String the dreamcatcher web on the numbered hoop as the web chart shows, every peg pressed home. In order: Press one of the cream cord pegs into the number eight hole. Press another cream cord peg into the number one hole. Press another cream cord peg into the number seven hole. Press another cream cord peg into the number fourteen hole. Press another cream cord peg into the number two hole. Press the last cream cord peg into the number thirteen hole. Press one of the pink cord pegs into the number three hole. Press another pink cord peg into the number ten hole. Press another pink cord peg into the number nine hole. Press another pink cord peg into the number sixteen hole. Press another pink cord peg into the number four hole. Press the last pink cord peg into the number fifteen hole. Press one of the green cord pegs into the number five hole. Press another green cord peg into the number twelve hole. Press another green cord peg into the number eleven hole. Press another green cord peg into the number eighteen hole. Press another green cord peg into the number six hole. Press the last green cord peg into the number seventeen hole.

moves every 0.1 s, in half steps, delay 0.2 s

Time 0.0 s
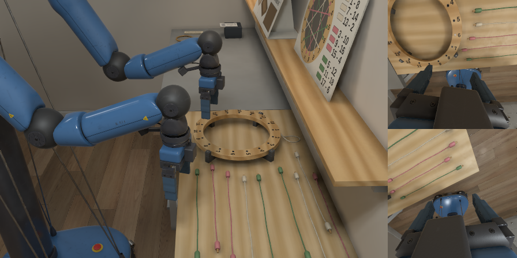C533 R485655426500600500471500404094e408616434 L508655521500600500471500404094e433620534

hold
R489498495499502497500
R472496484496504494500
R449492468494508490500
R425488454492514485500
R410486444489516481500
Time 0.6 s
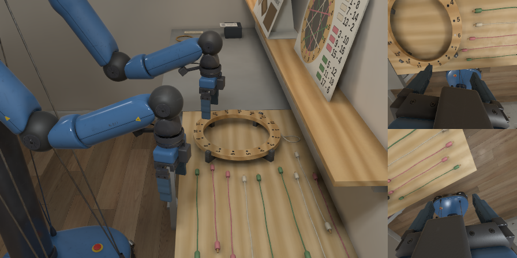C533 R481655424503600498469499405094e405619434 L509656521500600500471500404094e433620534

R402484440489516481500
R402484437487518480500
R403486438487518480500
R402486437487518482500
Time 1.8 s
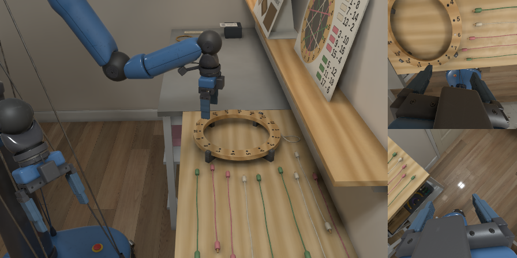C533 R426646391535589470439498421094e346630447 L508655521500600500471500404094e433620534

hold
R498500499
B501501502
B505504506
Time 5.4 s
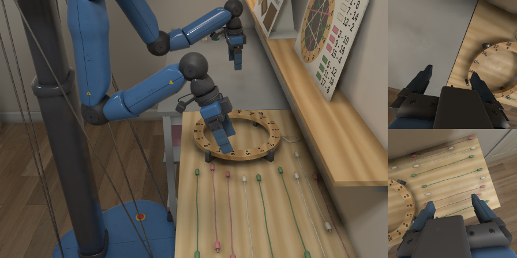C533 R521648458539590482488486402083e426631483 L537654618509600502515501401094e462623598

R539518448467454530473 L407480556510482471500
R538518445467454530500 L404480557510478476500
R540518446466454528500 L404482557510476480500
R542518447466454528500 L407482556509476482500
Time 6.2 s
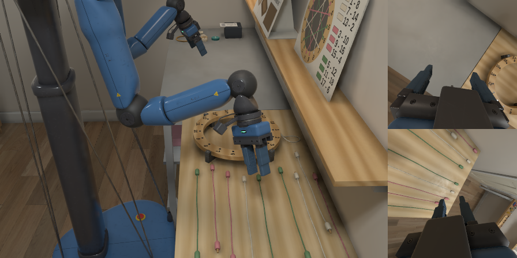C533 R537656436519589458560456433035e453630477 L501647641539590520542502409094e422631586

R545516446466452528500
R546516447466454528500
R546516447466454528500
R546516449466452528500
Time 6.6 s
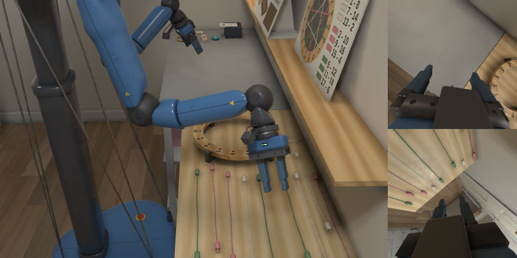C533 R547660424517581443587461470035e461628475 L496646644540588524547503412094e419631584

R547514450466452528500
R547514450466454528500
R546514452469456527500
R539514462477466520500
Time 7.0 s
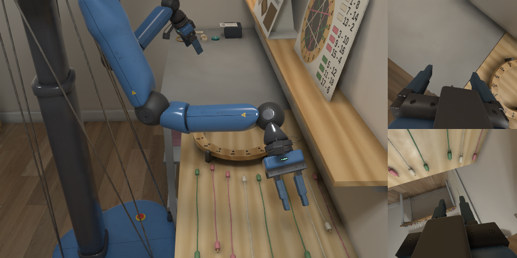C533 R557663413522569431597480511035e467626473 L496646644540589524547503412094e419631584

R527510473486480511500
R513504487494490504500
hold
hold
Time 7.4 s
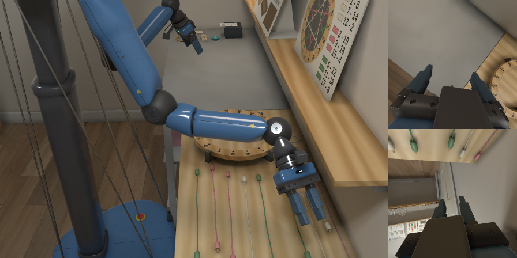C533 R566666403529561426593501537035e472624470 L496646644540589524547503412094e419631584

hold
hold
R500504500 L500504500
R500514500e500514500 L500514500e498514499
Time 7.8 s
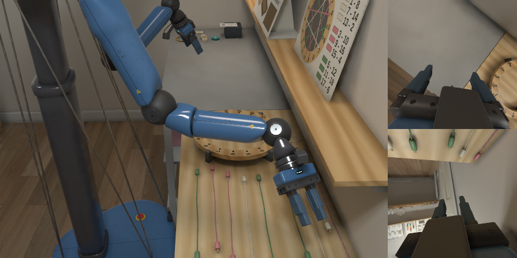C533 R566666403530560426593500538035e472624470 L496646644540589524547503412094e419631584

R500528500e500532500 L498528499e500532500
R500542500e500542500 L498542499e498542499
R500550500e500542500 L500550500e496542496
R500548500e500540500 L500550500e497540496
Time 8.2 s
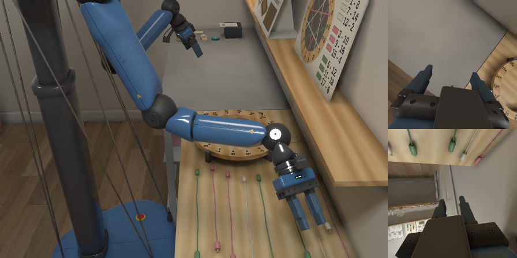C533 R566671403530561426593500538035e472627470 L496651644540589524547503412094e419634584

R500542500e500540500 L500542500e498540499
R500540500e500540500 L500540500e500540500
R500538500e500540500 L500538500e500540500
R500536500e500540500 L500536500e500540500
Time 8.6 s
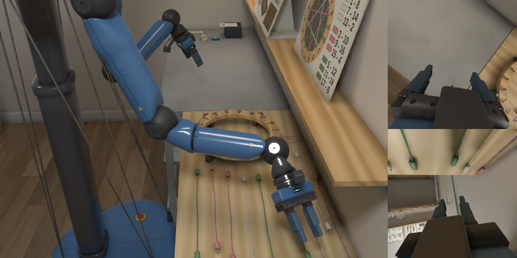C533 R566682403530561426593500538035e472636470 L496661644540589524547503412094e419643583

R500538500e500540500 L500538500e500540500
R500538500e500540500 L500538500e500540500
R500530500e499540502 L500530500e503540504
R500514500e497530501 L500514500e504528504
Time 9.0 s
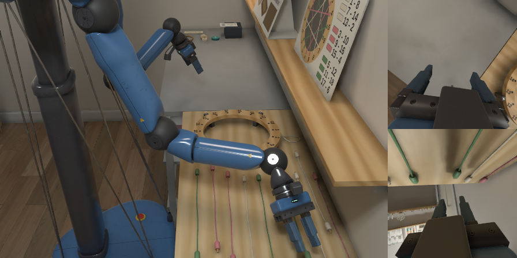C533 R566690403530561426593500538035e472645470 L496670644540589524547503412094e419652583

hold
hold
hold
hold
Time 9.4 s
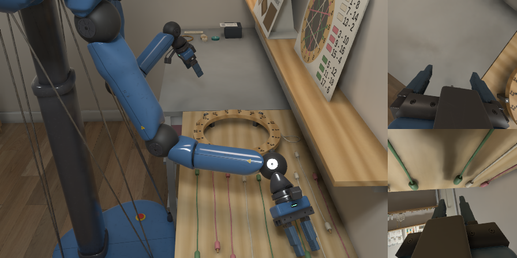C533 R566693403530560426593500538035e472651470 L496673644540588525547503412094e419658584

R515500501498500499500
R535500502
R555500503499502497500
R564500503
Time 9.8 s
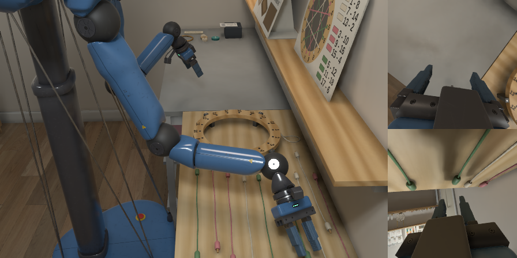C533 R568693403530560426593500538035e473650470 L496673644540588524547503412094e419658584

R553500502500500500500
R533500501501498503500
R514500503
hold
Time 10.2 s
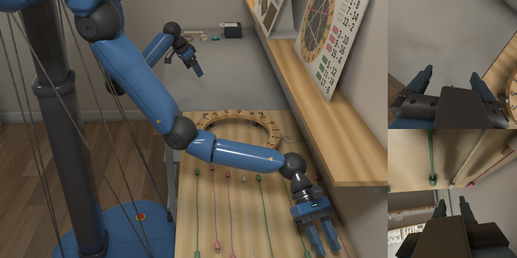C533 R580693403530559425593500537035e485643468 L496673644540589524547503412094e419658584

hold
hold
hold
R498522499502512501497
R496542500502522501500
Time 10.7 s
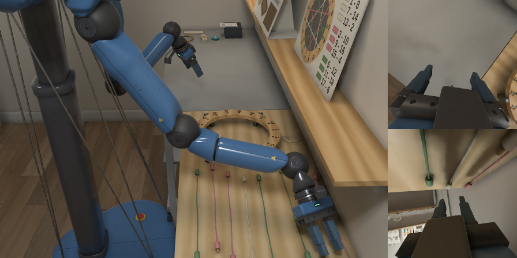C533 R581693404530560426593500538035e487642467 L496673644540589524547503412094e419658584

R497540501500516500500
R497532501500506500500
R500522500
R500512500500500500469
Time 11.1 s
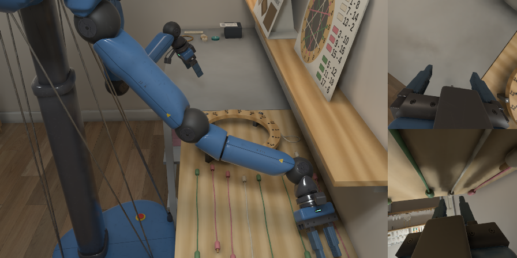C533 R580700404522560423596500528032e495636467 L496673644540589524547503412094e419658584

R500504500
hold
hold
R499498502501502498500
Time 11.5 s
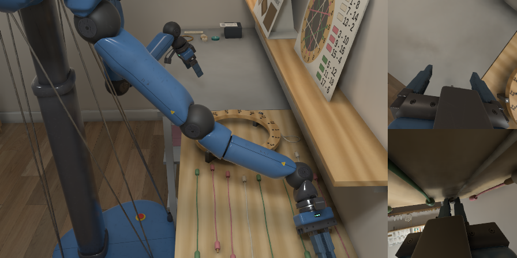C533 R580703404522560423596500527014e498633466 L496673644540589524547503412094e419658584

R499478502501502485500
R499456506501504471500
R490444520505508462500
R481440533513510457500
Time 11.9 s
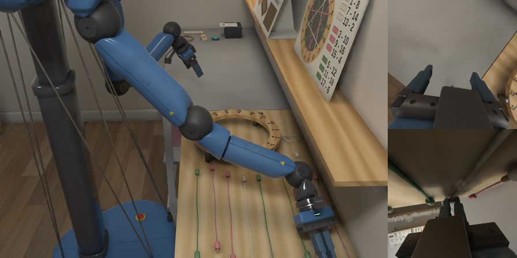C533 R581702404522560423596498527013e494636467 L496673644540589524547503412094e419658584

R473442545519510458500
R467444562525508459500
R460446576531508460500
R449452589538504463500
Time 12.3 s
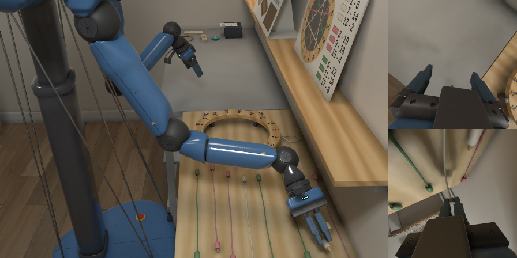C533 R577689411536557426592465518013e478648472 L496673644540589524547503412094e419658584

R442458603544500466500
R437470614546496474500
R435482617549492482500
R434492619550490489500
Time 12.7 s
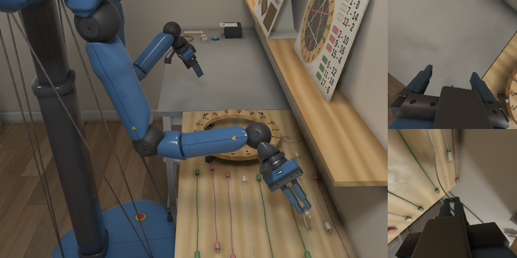C533 R568680427549562439580440504013e459656477 L496673644540589524547503412094e419658584

R432500623549488496500
R429504623548486502500
R428504623548482506500
R428504623548480511500
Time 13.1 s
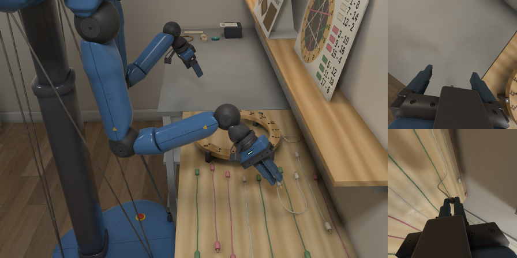C533 R553676456561573470572433483013e441658481 L496673644540589524547503412094e419658584

R427504624547478514500
R424504625545476518500
R422504624544474524500
R420508623542472528500
